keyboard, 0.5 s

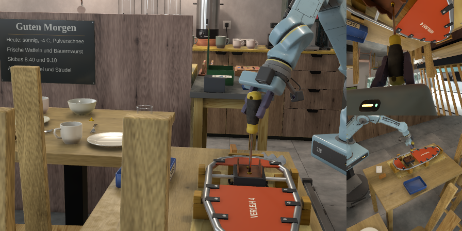R 198 233 1119, -40 86 -33, 69 4 -72, 31. Base. Camera 445, 0 21 98, 100 -2 0

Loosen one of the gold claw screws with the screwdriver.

> d4 w3 q20 x31
